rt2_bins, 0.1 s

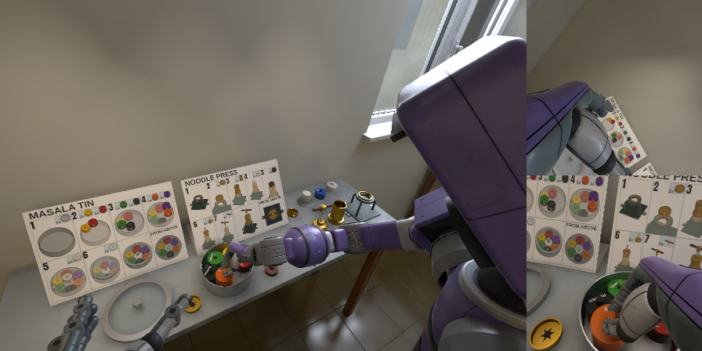R 537 -75 938, 30 38 -87, 79 -62 0, 3, tips 15 32 124, 16 56 125, 6 45 63, -11 43 56. L 428 245 1333, 47 -86 -18, -87 -49 10, 96, tips 15 12 123, 21 -106 124, 4 -106 125, -13 -107 122. Base. Camera 235 318 1631, 37 -75 -55, -88 -47 6

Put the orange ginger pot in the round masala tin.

0 128 128 122 128 128 128 255 128 128 128 128 128 128 128 128 128 128 128 128 128 128 128 128 128 128 0 128 128 128 128 128 128 128 128 128 128 128 128 128 128 128
